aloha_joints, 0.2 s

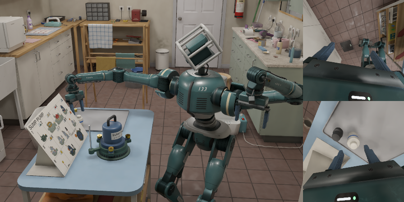R joints 103 77 -101 50 -79 97 -116, 396 -644 106, 0 18 -98, -100 1 0, 63. L joints 168 70 -135 102 119 -115 29, 331 402 319, 0 0 -100, 0 -100 0, 110. Torso joints 324. Base. Camera 1560 784 924, -74 -55 -39, -59 80 0
[2.937, 1.224, -2.363, 1.787, 2.072, -2.006, 0.501, 1.00, 1.789, 1.341, -1.762, 0.868, -1.384, 1.701, -2.018, 0.57, 0.324, 0.000, 0.000, 0.000]

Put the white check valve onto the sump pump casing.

[2.937, 1.224, -2.363, 1.787, 2.072, -2.006, 0.501, 1.00, 1.769, 1.352, -1.765, 0.894, -1.381, 1.676, -2.008, 0.57, 0.324, 0.000, 0.000, 0.000]
